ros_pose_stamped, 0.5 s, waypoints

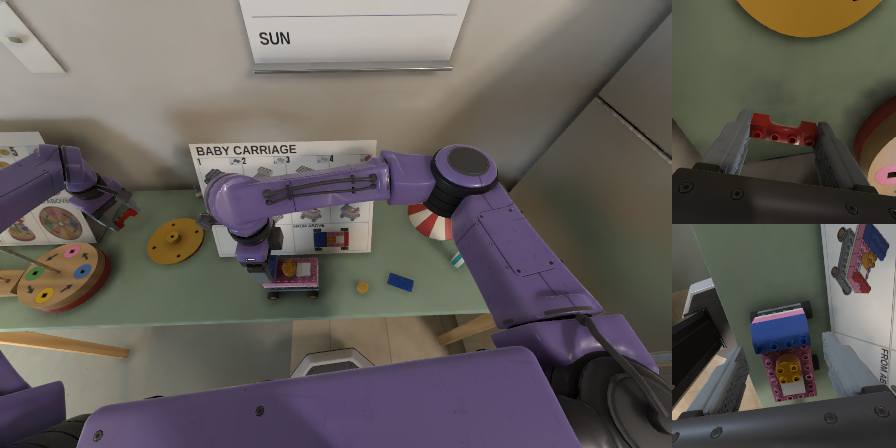R 366 111 127, 0 0 -100, 99 -12 0, 76. L 593 545 50, 6 11 -99, -87 50 0, 63. Base. Camera 120 -8 617, 55 -7 -83, -12 -99 0
right_pose: {position: {x: 0.3661, y: 0.1113, z: 0.1267}, orientation: {x: -0.747, y: -0.664, z: -0.002, w: 0.001}}
right_gripper: {position: 0.0759}
left_pose: {position: {x: 0.5931, y: 0.5452, z: 0.0498}, orientation: {x: -0.499, y: 0.864, z: 0.032, w: 0.055}}
left_gripper: {position: 0.0626}
base: {forward: 0.0000, left: 0.0000, turn_left: 0.000}

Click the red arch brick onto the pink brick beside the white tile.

right_pose: {position: {x: 0.3959, y: -0.0736, z: 0.1433}, orientation: {x: -0.814, y: -0.580, z: -0.001, w: -0.003}}
left_pose: {position: {x: 0.4929, y: 0.3675, z: 0.0955}, orientation: {x: -0.566, y: 0.822, z: 0.036, w: 0.049}}
left_gripper: {position: 0.0517}
base: {forward: 0.0001, left: 0.0000, turn_left: 0.001}
